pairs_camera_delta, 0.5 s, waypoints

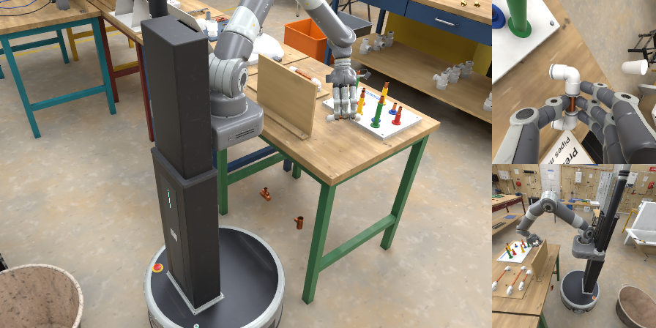R 378 -194 1610, 7 99 13, -15 14 -98, 8, tips 0 -20 175, 30 18 178, 0 12 177, -30 18 177. Base. Camera 936, 2 -79 -62

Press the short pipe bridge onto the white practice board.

position x=+7 y=+8 z=+5 rotation rx=-17.2 ry=-9.9 rz=-4.8 grip=-8 thumb thumb_x=+0 thumb_y=+15 thumb_z=-6 index index_x=+0 index_y=-7 index_z=-3 middle middle_x=+0 middle_y=-9 middle_z=-3 ring ring_x=+0 ring_y=-8 ring_z=-3 | base forward=+0 left=+0 turn_left=+0.0
